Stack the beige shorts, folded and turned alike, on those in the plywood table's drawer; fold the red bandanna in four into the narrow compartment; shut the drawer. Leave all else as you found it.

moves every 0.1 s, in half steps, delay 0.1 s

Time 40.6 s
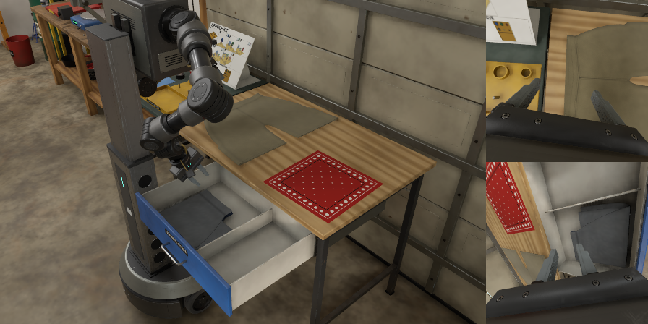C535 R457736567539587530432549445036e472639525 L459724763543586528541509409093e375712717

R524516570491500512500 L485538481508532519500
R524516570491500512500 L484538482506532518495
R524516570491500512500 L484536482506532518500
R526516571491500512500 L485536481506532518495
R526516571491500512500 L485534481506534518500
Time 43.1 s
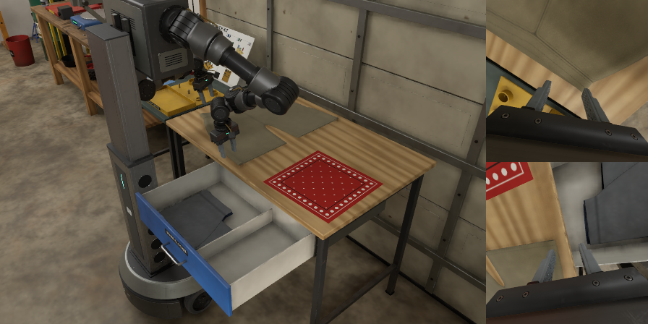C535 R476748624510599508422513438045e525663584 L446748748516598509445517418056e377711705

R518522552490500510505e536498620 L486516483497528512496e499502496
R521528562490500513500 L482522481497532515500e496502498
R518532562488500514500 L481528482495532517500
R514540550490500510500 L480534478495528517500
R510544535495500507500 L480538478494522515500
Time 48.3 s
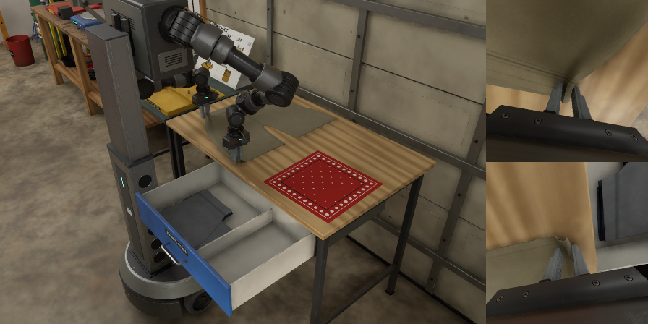C535 R483769641500600500421500438020e527669605 L441769742500600500421500438020e373712713

R500504500498500501495 L500504500500500500495
R503504500 L501506502
hold
hold
R500504500500500500492 L498506501498500501493
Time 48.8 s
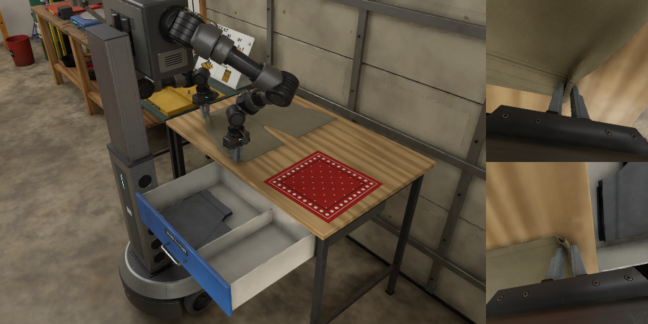C535 R483769641500600500421500438015e527669605 L441769742501600500421501438015e373712714

R503504500
L498504501
L498506501
L498506501500500500495
R503504500 L500506503501500502495
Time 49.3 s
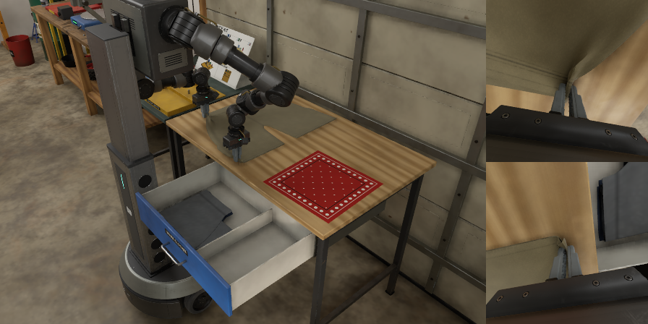C535 R483769642500600500421500438006e527668605 L442769742501600500421501438005e374712713

hold
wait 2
L498504501
hold
L498506501
hold
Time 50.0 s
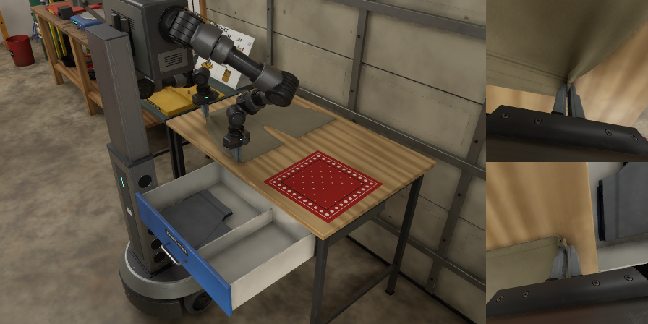C535 R483769642500600500421500438006e527668605 L442769742501600501421501438005e374712714

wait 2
L498506501498500501500
R503506500
hold
R503504500 L498504501
hold
L498506501
hold
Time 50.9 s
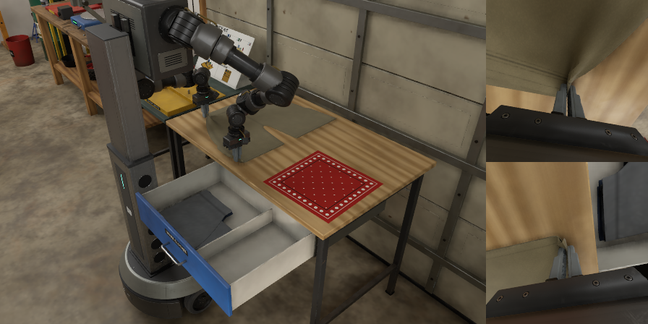C535 R483769642500600500422500438006e527668605 L442769742500600500421500438005e374712713

hold
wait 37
R504492502 L500498503500498500500
R505476503 L500490503502498499500
R508456507 L504478505503498498500
R510440510499500498495 L504468505505500496500
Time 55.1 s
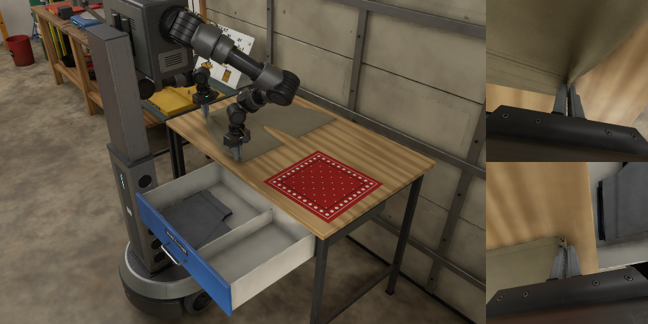C535 R484765642500600500421500438005e528666605 L442767743501600501422502438005e374712712

R513432510 L507462505505500496500
R514432512 L508462507503500495500
R517436512 L509464508505498493500
R521436517e525452529 L510464510507498492500
R522438518e525448529 L511464511508500491500
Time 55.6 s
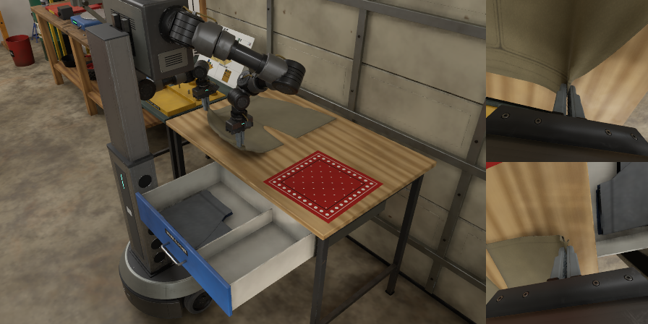C535 R488749645500600500422500438003e534657610 L444758744506600505422508437005e375711709

R525436521 L514464514507500489500
R526440523e521446527 L516466513507500489500
R529440523500500497500e523434533 L517466515508500491500
R530442525e521432530 L520466515510500490500
R534444527502498496500e516438520 L519468518508500491500
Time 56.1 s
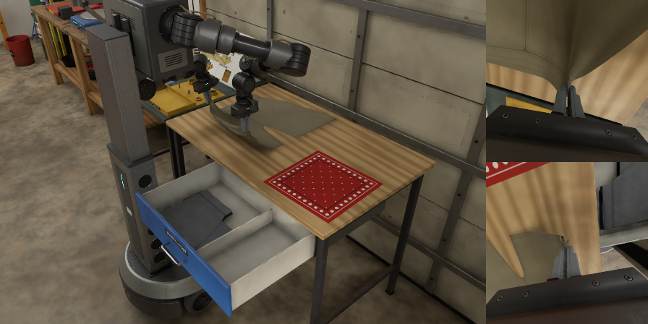C535 R494734650501600500422501438003e539642617 L448749748514598511423518438005e376711709

R535446528502498496500e514440514 L519470518507500489500
R536448530503500495500e513430520 L520472520507500489500
R539448533505500493500e511432517 L523472520509498488500
R540450535505500493500e507438512 L525472521508498491500
R541454536505500493500e505450503 L525474521507500492500
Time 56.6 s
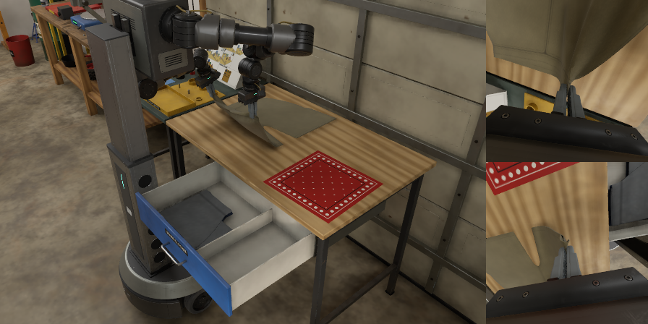C535 R504720659506600504422507438003e542627620 L454742753523596518426529439005e377711713

R544456537505500491500e504460502 L526476520507500492500
R547458537505500491500e502464499 L527478522505500491500e510498525
R548460538507500489500e502466499 L526480523507500492500e510500525
R549464540507500489500e503470500 L527482525505500491500
R549464543507500489500e500472500 L527480525507500492500
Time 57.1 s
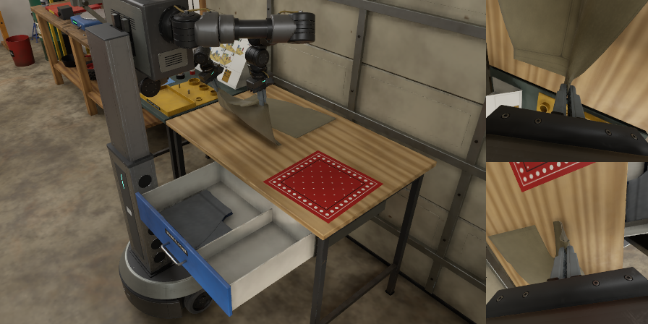C535 R514712667512599509423515438003e542618620 L460737757528593522428536441005e380711719

R552468543505500491500e500474500 L527484525505500493500e510496533
R552472543507500492500e500478503 L530486525505500493500e514498534
R553478545507500492500 L530490525505500493500e516500530
R554480546507500489500 L530490525e516496533
R554486546507498489500 L528492526502500496500e516494533
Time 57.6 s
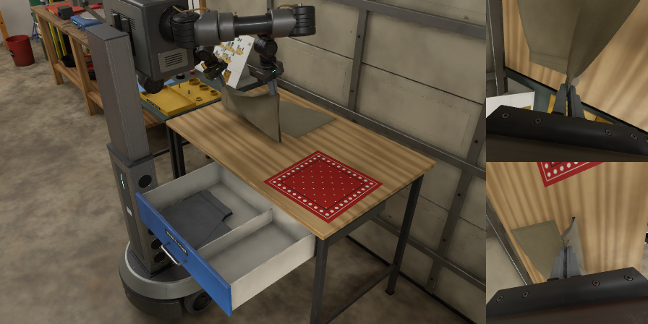C535 R528705679520597514425524439003e542614621 L467734764533591525430541442005e384710726

R554488546507498489500 L528494526502498496500e514492534
R556490545508500491500 L528494526
R556494545508500491500 L530498525503500498500
R556498545508500491500 L530500525
R557502547507500489500 L529502523
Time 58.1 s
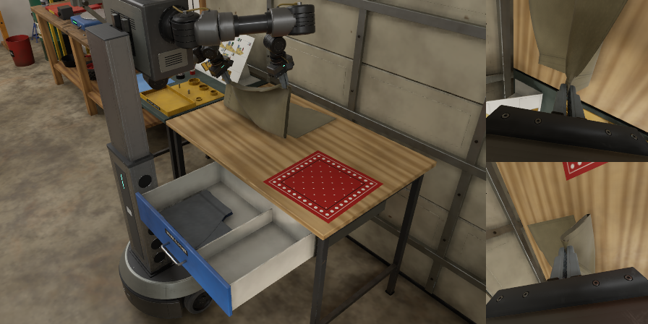C535 R540704689525595519427532440003e542614623 L474734769534590527431544443005e388708735

R556506545505500491500 L528502526
R554508546505500491500 L529502523
R553510545507500492500 L527504525500500500500
R553512545508500491500 L529506523498498501500
R555518544508500491500 L527508525
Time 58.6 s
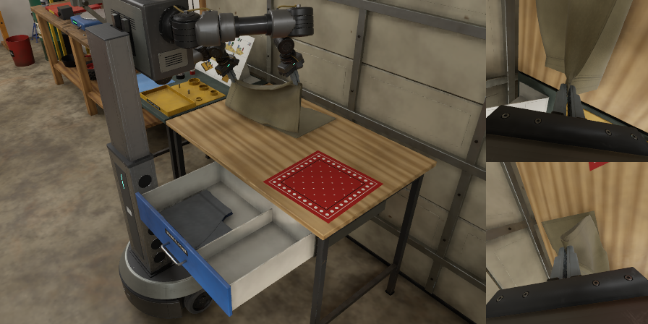C535 R553706699532592523429539442003e541618628 L481735775534590527431543442005e393705742

R553522542507498489500 L527508522497500502500
R551524542505498491500 L526512523
R549526540505500491500 L526512523498500504500
R548530541507500492500 L525514521
R548534538507500492500 L525516521497500502500
